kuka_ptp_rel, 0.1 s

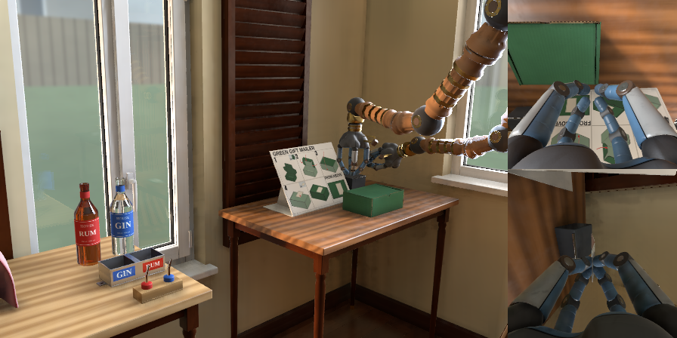R joints -29 14 46 74 25 -24 6, 870 -291 160, 90 1 -43, 31 -71 64, 1, tips 0 -9 179, 13 0 176, 2 12 178, -11 1 179. L joints -21 34 4 64 -3 -96 -30, 757 15 180, 3 0 -100, -68 73 -2, 20, tips 0 19 179, 19 0 179, 0 -20 179, -19 0 179. Torso joints 617. Base. Camera -478 1715 623, 72 -66 -21, -67 -74 1

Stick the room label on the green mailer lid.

R: PTP_REL {A1 -2.79, A2 -2.99, A3 -1.14, A4 2.92, A5 -5.62, A6 0.43, A7 8.83}
R: GRIP(0.0)
L: GRIP(19.2)
